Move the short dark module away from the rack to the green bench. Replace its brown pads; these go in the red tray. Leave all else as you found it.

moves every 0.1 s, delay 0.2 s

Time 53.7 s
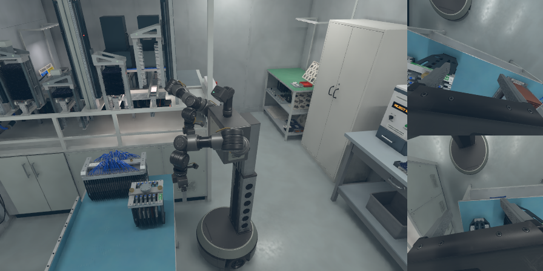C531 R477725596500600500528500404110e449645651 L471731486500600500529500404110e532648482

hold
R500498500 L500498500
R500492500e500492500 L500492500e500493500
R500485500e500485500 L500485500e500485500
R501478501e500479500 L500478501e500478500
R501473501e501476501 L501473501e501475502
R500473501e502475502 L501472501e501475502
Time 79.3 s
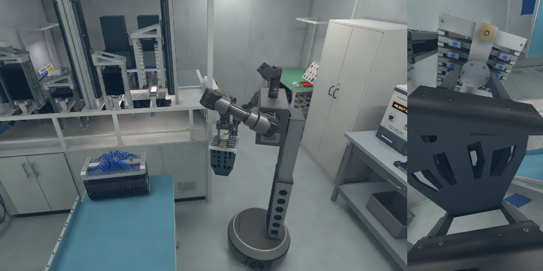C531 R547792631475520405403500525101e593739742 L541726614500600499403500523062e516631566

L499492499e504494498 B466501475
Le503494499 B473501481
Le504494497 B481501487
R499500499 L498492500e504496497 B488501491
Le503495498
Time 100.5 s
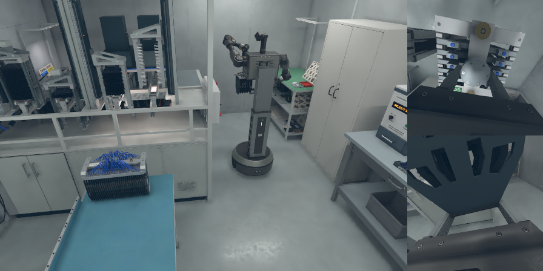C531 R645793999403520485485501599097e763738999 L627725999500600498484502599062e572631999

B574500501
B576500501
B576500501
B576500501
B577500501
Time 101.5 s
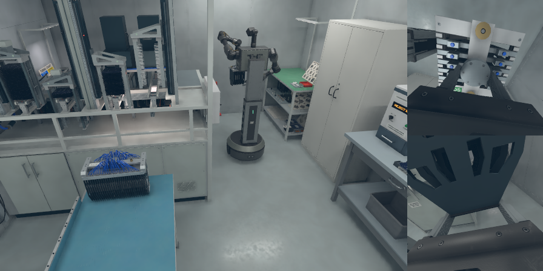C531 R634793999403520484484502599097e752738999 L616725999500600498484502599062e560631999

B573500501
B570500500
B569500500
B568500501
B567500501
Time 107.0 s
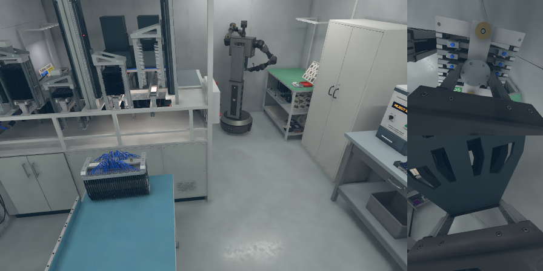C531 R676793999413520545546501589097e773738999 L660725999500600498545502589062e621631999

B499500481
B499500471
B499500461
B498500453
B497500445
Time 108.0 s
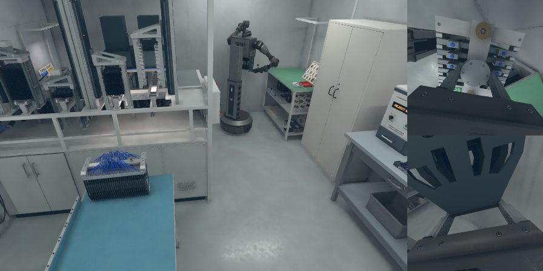C531 R701793999434520572574502567097e768738999 L689725999499600499573502568062e661631999

B497500420
B497500419
B496500421
B496500423
B497500426
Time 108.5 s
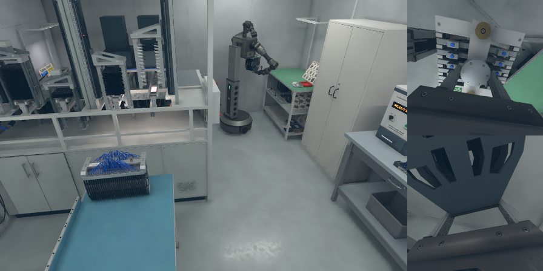C531 R714793999455520587589502545097e752738999 L706725999498600499589502546062e697631999

B497500432
B497500438
B497500446
B498500454
R498499501 L498491501 B498500463
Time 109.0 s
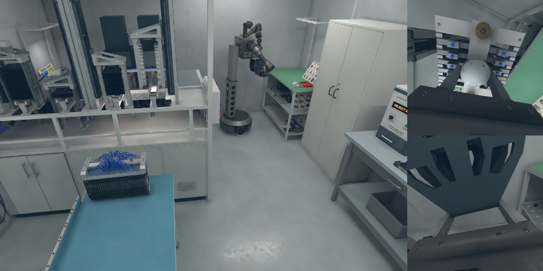C531 R721793999478520596598501522097e730738999 L717725999498600500597502522062e722631999

L498491501 B498500472
L498491501 B499500483
R498499501 B500500492
L498491501 B504500499
B513500501
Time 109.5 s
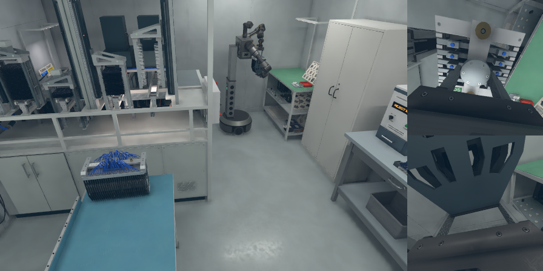C531 R722793999487520597599501513097e721738999 L720725999498600500599502513062e731631999

B524500502
R503501499 B534500503
B544500504
B551500504
B557500503
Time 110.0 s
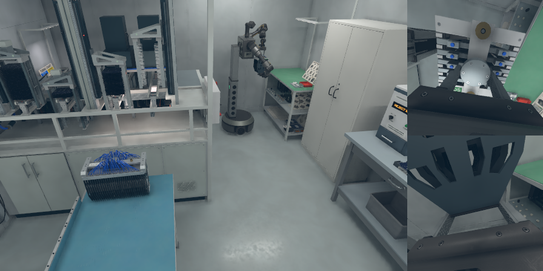C531 R739792999488520597599501512097e735738999 L737725999499600500599502513062e746631999

B563500502
B565500501
B567501501
B565501501
B562501500
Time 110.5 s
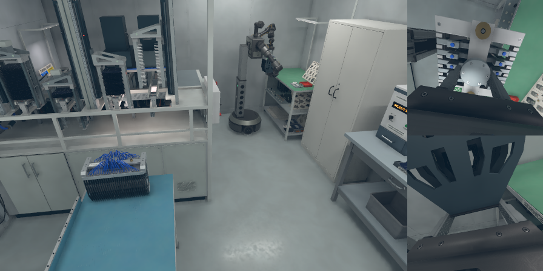C531 R771793999488520597599501512097e769738999 L769725999498600500599502513062e780631999

B558500499
B552500499
B543500499
B535501500
B524501500
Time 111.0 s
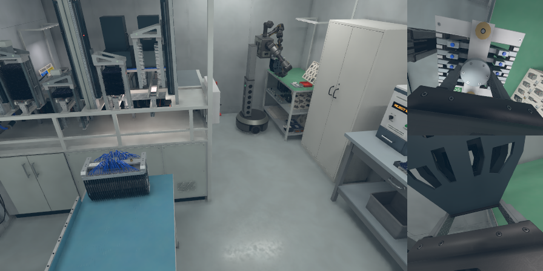C531 R803793999488520597599502512097e798738999 L802725999498600500599502512062e810631999

B514500498
hold
hold
hold
hold
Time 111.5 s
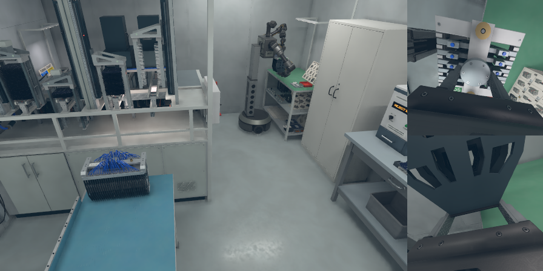C531 R808793999488520597599501512097e806738999 L806725999498600500599502513062e817631999

hold
hold
hold
hold
hold
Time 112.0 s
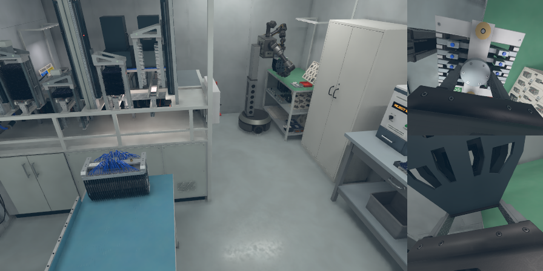C531 R808793999488520597599501512097e805738999 L806725999498600500599502512062e817631999

R502499499 L502491499
R509499499 L509491499
R520500499 L519491499
R527500499 L526491499
R531500499 L531491498
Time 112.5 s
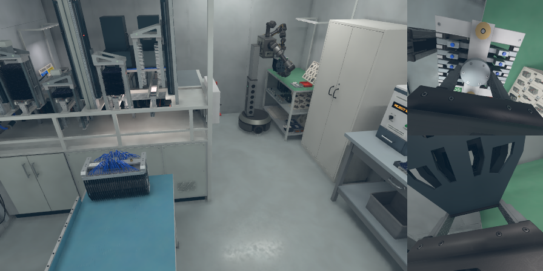C531 R811792999488520597599501512097e807737999 L810725999498600500599502513062e817632999

R533499499 L533491498
R533499498 L533490498
R531498499 L531490498
R525499499 L525491498
R519499499 L518491498
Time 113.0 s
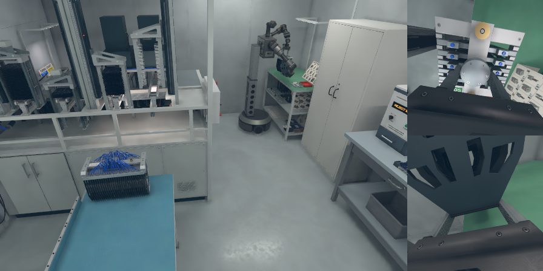C531 R829793999487520597599502513097e812735999 L827725999498600500599502512062e818635999

R511498500 L510490498e500498497
R505498500500501499513 L505490499e499497498
Le498496499
Le498496500
Le498495499
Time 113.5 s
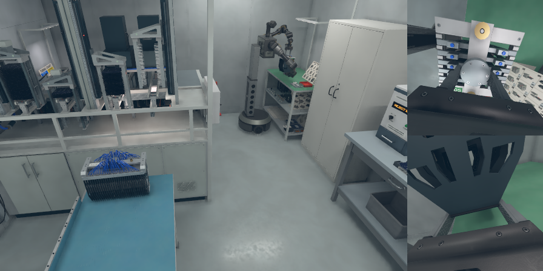C531 R835793999487520597599502513101e814734999 L834725999498600500599502512062e819636999

R499499498 L498490499e498495499
R500500494 Le498495499
R500500488 Le498495499
R500500477 Le497495499
R501499468500501500500 Le497494499
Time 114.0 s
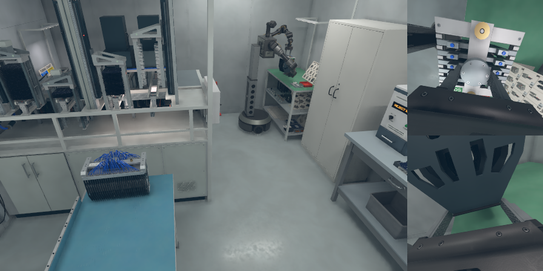C531 R836793999488520597599501512110e814733999 L834725999498600500599502512061e819636999

R504495457498504503500 Le497494499
R504490452496508506460 Le497494499
R503482458491516512460 Le497494499
R500476469488524518460 Le497494499
R499472478485529522460 Le497494499
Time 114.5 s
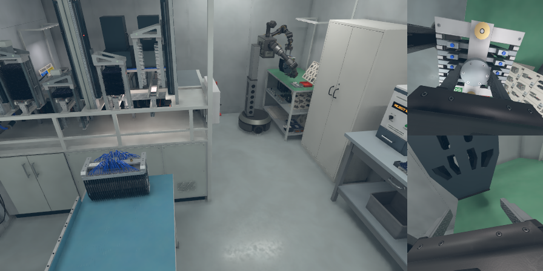C531 R838790999498526597599511499108e808726999 L834725999498600500599502512061e819636999

R497472482484530523460 Le497494499
R498471484484530523461 L498491500499503500500e497494499
R497472483484530522500 L499492500499506500500e497495499
R497474483485529522500 L501493500500511500500e498496498
R495475483485528521500 L502494499500514500500e499496497
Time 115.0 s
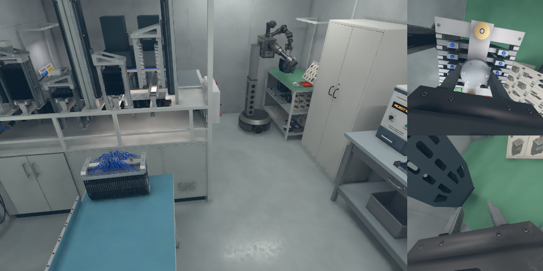C531 R838774999530560574569540440040e803714999 L834726999498600500600502506062e819636999

R495477485486525519500 L502495499500517500500e499496496
R495479486487523517500 L502496499499520499500e498495497
R496480487488522517500 L503496500499523499500e498495497
R495479486487523517500e551442547 L504497500499527500500e499496496
R494479485486523518500e546438551 L504498500500531500500e500497494
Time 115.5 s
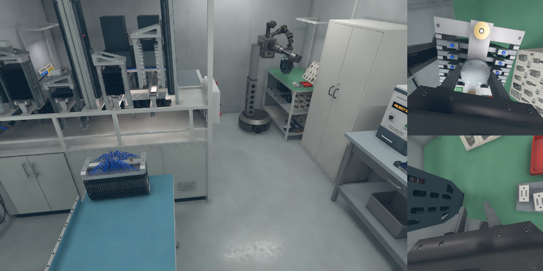C531 R836764999533582548526541412040e820696999 L836728999499600500596501473062e820636999

R494477484485524519500e536438551 L505499499500536499500e500497493
R492475482484526520500e526432548 L507501499500542499500e500497492
R491474482484526520500e515428542 L508503498499544499500e501498492
R491477484486523518500e506442531 L507504499499542499500e501499492
R492481488489519515500e501462520 L506506499499538498490e501501495
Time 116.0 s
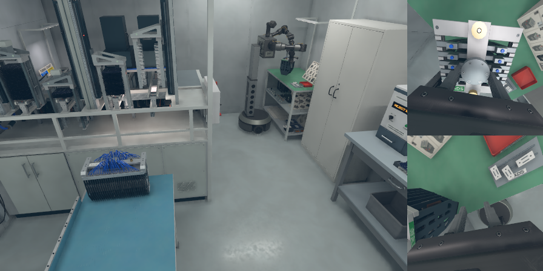C531 R833752999517597515476519405040e835664999 L840733999498600501557502418059e821637999

R494487492492513511500 L503525501501532499460e505509491
R498493496495507506500 L503522500500519500460e504508494
R501498499 L503511500500507500460
L501501500500501500468
hold
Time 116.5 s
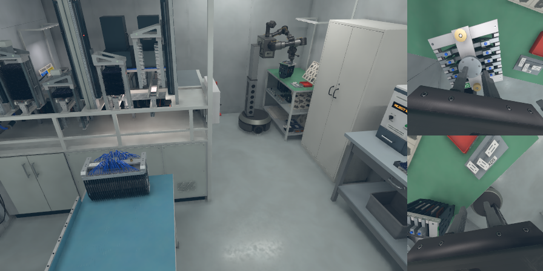C531 R831747999503600501455503411040e836653999 L843739999500600500515500401018e822639999

hold
hold
hold
hold
hold
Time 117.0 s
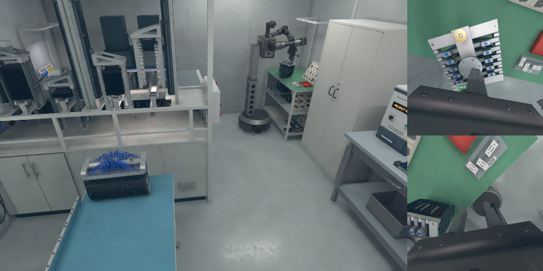C531 R830746999503600501455502411040e836653999 L842739999500600500515500401000e822639999

hold
hold
hold
hold
hold
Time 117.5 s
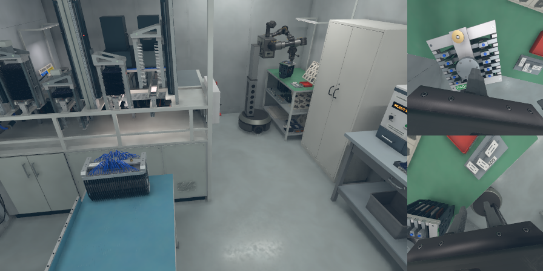C531 R831746999503600501455502411040e836653999 L842739999500600500515500401000e822639999

hold
R500500500
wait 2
L500497500
L500493500500499500540
L499490501500494500540
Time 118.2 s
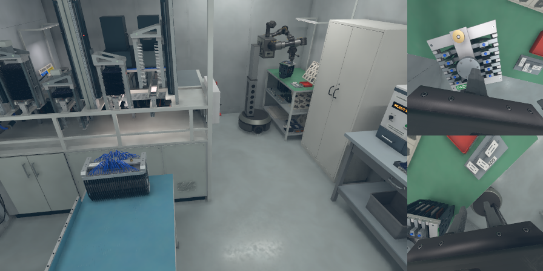C531 R831747999503600501455502411040e836653999 L843739999500600500515500401000e822639999

L497490503500488500540
L496491505500483500540
L495493505500479500540
L496496505500479500540
L496499505500481501538
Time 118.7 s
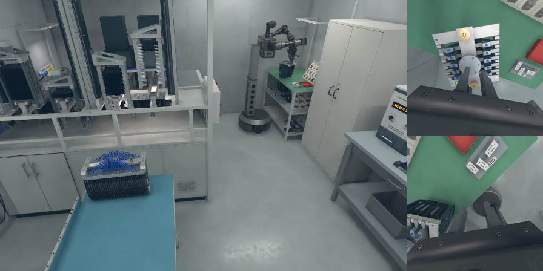C531 R831747999503600501455502411040e836653999 L842735999500600500533500406039e821637999

L497500503500486501500
L498500502500490500500
L498499501500493500500
L498499501500496500500
L499500501500498500500
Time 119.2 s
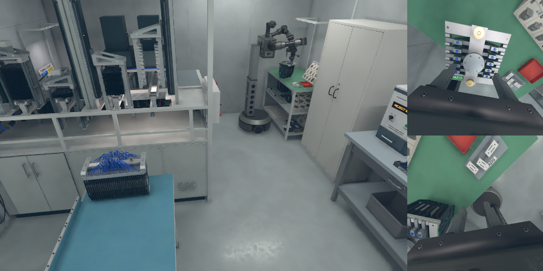C531 R831747999503600501455502411040e836653999 L840734999500600500557500418084e820638999

hold
hold
hold
hold
hold
L501500500
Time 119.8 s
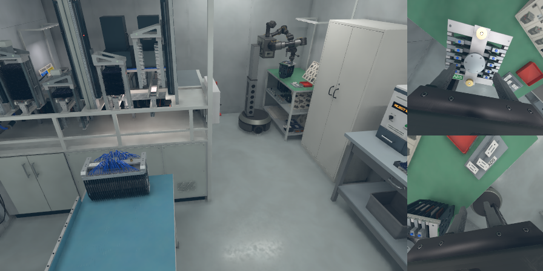C531 R831747999503600501455502411040e836653999 L840734999500600500560500420084e820638999

hold
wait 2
L500503500
L499508500
L499516500e504508497
L499522501
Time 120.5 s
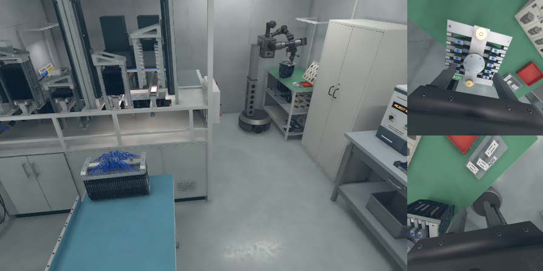C531 R831747999503600501455502411040e836653999 L840735999500600500560500420084e821639999

L499524500
L499524500
L499520500
L500515500
L500510500
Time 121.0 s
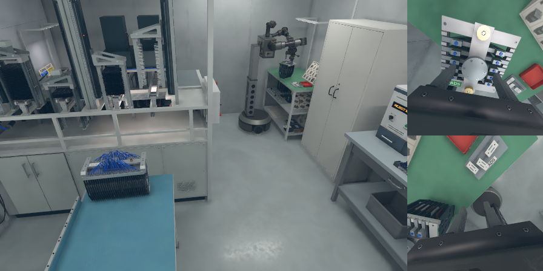C531 R831747999503600501455502411040e836653999 L840747999500600500560500420084e824647999

L499506500
hold
L500500500
L500500500500500500460
L500500500500500500460
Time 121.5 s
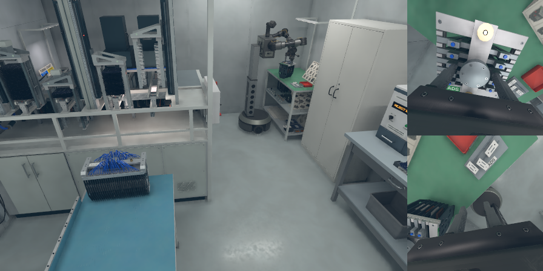C531 R831747999503600501455502411040e836653999 L840750999500600500560500420084e825649999

L500500500500500500460
L500500500500500500460
L500500499500500500490
L500500499500500500490
L500500499500500500490
hold
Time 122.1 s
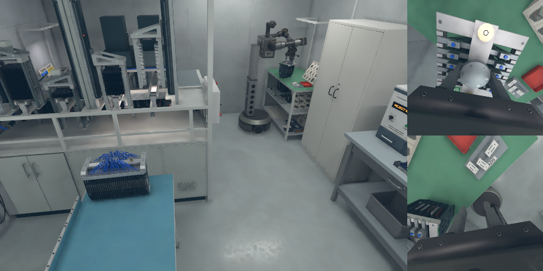C531 R831746999503600501455502411040e836653999 L840750999500600500560500420062e825649999

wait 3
L500495499
L501491499
L501486499500503500500
L502482498500506500500
L504482495500512499500
L505485493500517498500
L506481493500521499500e498489491
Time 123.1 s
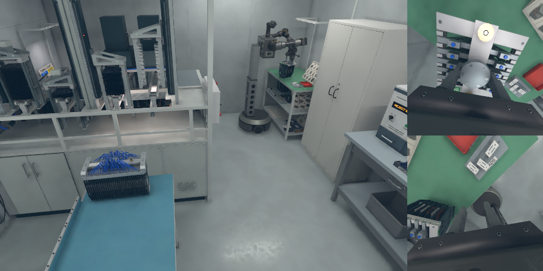C531 R832747999502600501455502411040e836653999 L841749999498600500554501416062e824647999

L506482494500521500500e498489491
L506486494499519499500e498490491
L504492495499516499500e499494492
L503492497500511499500e500497492
L501493498500507500500e500497493
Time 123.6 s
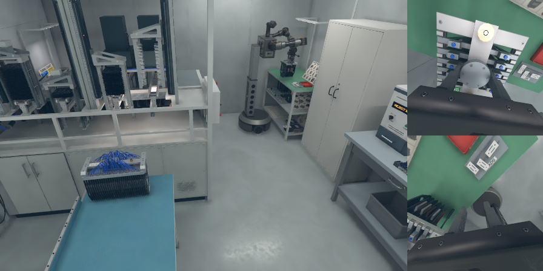C531 R831747999503600501455502411040e836653999 L845746999500600500520500402062e824645999

L499496498e500499496
L498498499e500500497
L497499500500500499500e501503496
L498499500e501502496
L497498500e500500497
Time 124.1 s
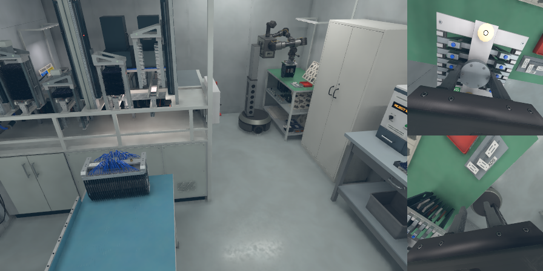C531 R831747999503600501455502411040e836653999 L846748999499600500511500401062e825647999

L497496499e500500498
L497496499e500500498
Le500500498
Le500499498
Le500499498
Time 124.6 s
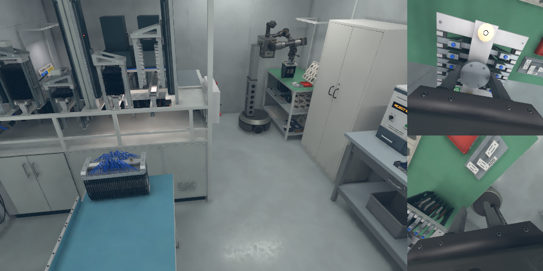C531 R831747999503600501455502411040e836653999 L846750999500600500510500401062e825648999

Le500499498
Le500499498
Le500499498
L497504499500501500515e500499498
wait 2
L499503501500500501500
L500502501
hold
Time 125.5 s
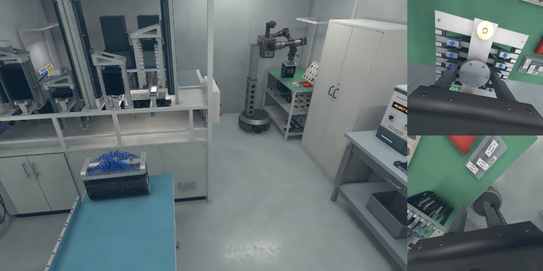C531 R830747999503600501455503411040e836653999 L845751999500600500510500400077e825647999

L499498501
L498493501
L499485500500502500500
L501477500500505500500
L504476500500512500467
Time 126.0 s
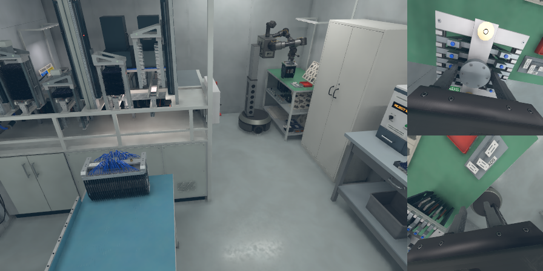C531 R831747999503600501455502411040e836653999 L845748999500600500509500400077e825646999

L506482501500521500500
R499499502500501500504 L509489501500530500500
R499499505500504500500 L511493501500537500500e496487492
R499499510500508500500 L512497501500542500500
R499499517500513500500 L514499502500546500500
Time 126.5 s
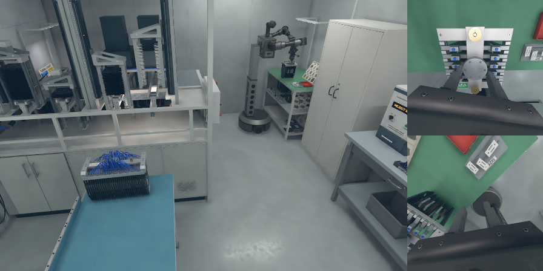C531 R830746999503600501454502411040e836653999 L848740999500600500475500403044e822638999

R498498525500519500500 L515500502500549500500e501501495
R497497532500525501500 L515500503500549500500e503506498
R496496541500531501500e504486545 L514501503499549500500e504507498
R496495548501537501500e502484553 L514501503499549500500e503507498
R495494553501541500500 L514501502500548500500e502505496
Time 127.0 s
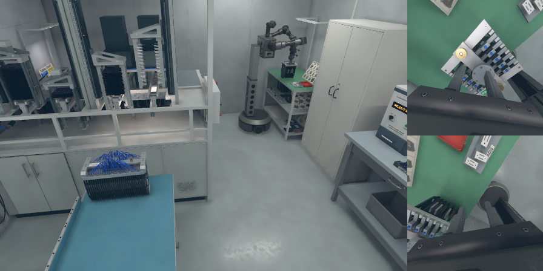C531 R830746999502600500428502431044e839651999 L855740999500600500411500454044e823638999

R494494557501545501500 L513501501500547500500e502505496
R494495557501546501500 L512501501500543500500e502504495
R495495555501545501500 L511500502500537500500e502505498
R495495552501541501500e490496549 L509500501500531499500e502505499
R496496547500537501500e488494544 L507500501500525499500
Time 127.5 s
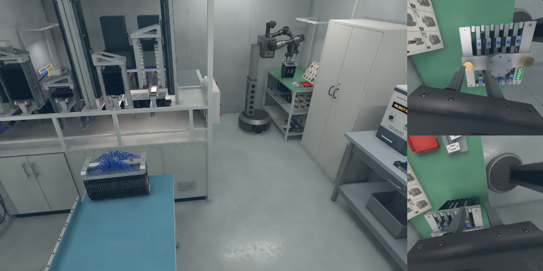C531 R827743999501600500400501500044e838649999 L862741999499600500405499533044e824641999

R496496540500531500500 L505500501500519500500
R496496532501525500500 L504499500500514500500
R498497523501519500500 L502499499500510500500
R499498516501514500500 L502500499500506500500
R499499511501510500500
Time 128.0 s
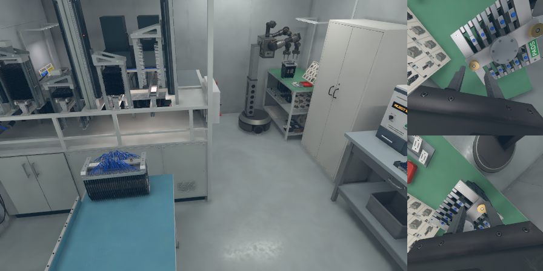C531 R825741999500600500416500554044e834649999 L865741999500600500424500565044e824641999

R499500507500506500500
R500500504
hold
hold
hold
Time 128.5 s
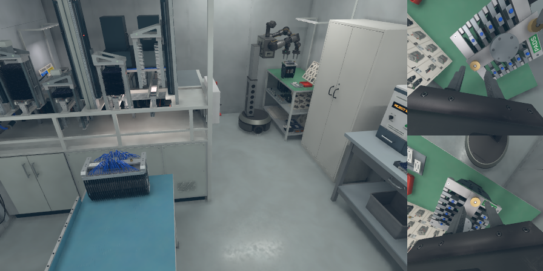C531 R825741999500600500423500564044e833650999 L866741999500600500426500568044e824641999

hold
hold
hold
R500500501
hold
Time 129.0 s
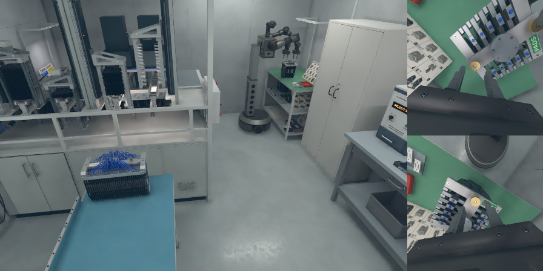C531 R825741999500600500423500564044e833650999 L866741999500600500426500568044e824641999

hold
hold
R500504499500501500500 L500503499500503500500
R501509500 L499507499500506500500
R501516500500502500500 L499513500500510500500
R501520501500502500500 L500518500500512500500
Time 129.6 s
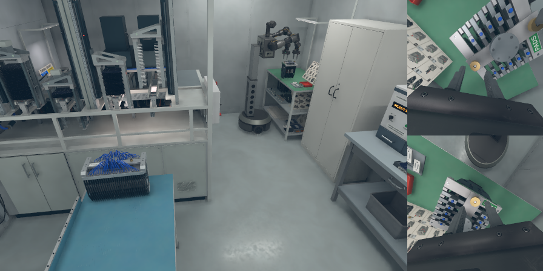C531 R826743999500600500424500565044e833651999 L866743999500600500430500572044e824642999

R501521500 L500521500500510500500
R501517500 L500519499500505500500
R500511500 L499513499500502500500
R499506500 L499508500
R499503500 L499503500
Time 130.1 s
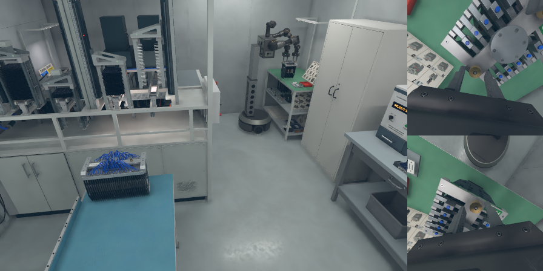C531 R826751999499600500425500566044e834658999 L866751999499600500439500579044e826647999

hold
hold
R500500500500501500460 L500500500500500500460
R500499500500501500460 L500500500500500500460
R500499500500500500460 L500500500500500500460
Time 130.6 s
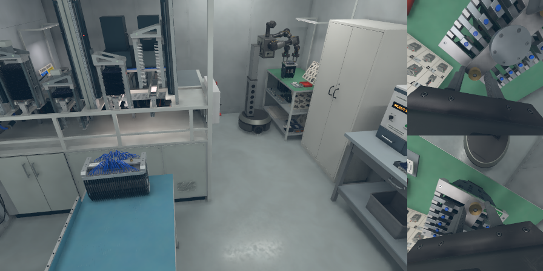C531 R826752999500600500425500567040e834659999 L866752999499600500439500579044e826648999

L500500500500500500466
hold
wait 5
R501499499500477499500e498491501 L500500500500477500500
R501499499500454499500 L500500500500453500500
R501499499500441500500e495482503 L500500500500441500500
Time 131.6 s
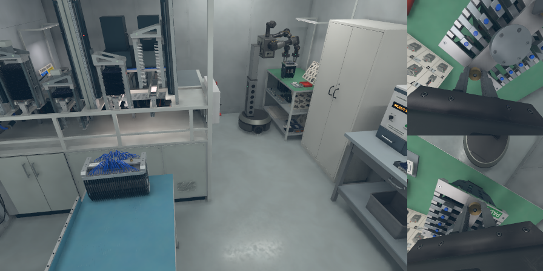C531 R826752999499600500424500565027e834658999 L866752999499600500438500578026e826649999

R501499499500440500500 L499499500500441500500
R501499499500440500500 L499499500500441500500
R501499499500441499500e493484505 L499499500500442500500
R501499499500441499500 L499499500500442500500
R502499499500441499500 L499499500500442500500
